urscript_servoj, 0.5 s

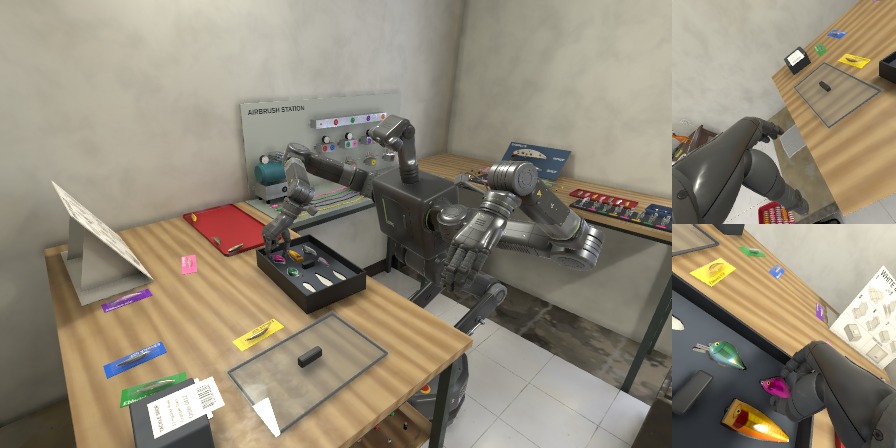R joints 129 30 -106 106 73 -69 77, 565 -63 50, 0 0 -100, 100 9 0, 18, tips 15 24 124, 15 68 125, 6 45 62, -10 42 56, -22 42 51. L joints 80 105 -22 110 100 -94 22, 351 491 218, 0 0 -100, -98 -17 0, 96, tips 15 12 123, 21 -106 124, 4 -106 125, -13 -107 122, -28 -104 102. Torso joints 129. Base. Camera 911 929 625, -45 -79 -41, -87 49 0
servoj([2.2497, 0.5182, -1.8563, 1.8576, 1.2743, -1.2014, 1.3389]) # right
rq_move(207) # right
set_thumb([0.015, 0.024, 0.124]) # right
set_index([0.015, 0.068, 0.125]) # right
set_middle([0.006, 0.045, 0.062]) # right
set_ring([-0.010, 0.042, 0.056]) # right
set_little([-0.022, 0.042, 0.051]) # right
servoj([1.3984, 1.8395, -0.3832, 1.9258, 1.7377, -1.6397, 0.3793]) # left
rq_move(0) # left
set_thumb([0.015, 0.012, 0.123]) # left
set_index([0.021, -0.106, 0.124]) # left
set_middle([0.004, -0.106, 0.125]) # left
set_ring([-0.013, -0.107, 0.122]) # left
set_little([-0.028, -0.104, 0.102]) # left
set_torso([0.129])
set_base([0.000, 0.000, 0.0000])

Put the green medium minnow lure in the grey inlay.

servoj([2.3070, 0.5423, -1.8502, 1.8389, 1.3425, -1.2051, 1.2781]) # right
rq_move(202) # right
set_thumb([0.015, 0.022, 0.124]) # right
set_index([0.015, 0.069, 0.126]) # right
set_middle([0.006, 0.045, 0.064]) # right
set_ring([-0.011, 0.042, 0.056]) # right
set_little([-0.021, 0.041, 0.052]) # right
servoj([1.3968, 1.8376, -0.3718, 1.9230, 1.7387, -1.6469, 0.3792]) # left
set_torso([0.128])
set_base([0.000, 0.000, -0.0001])
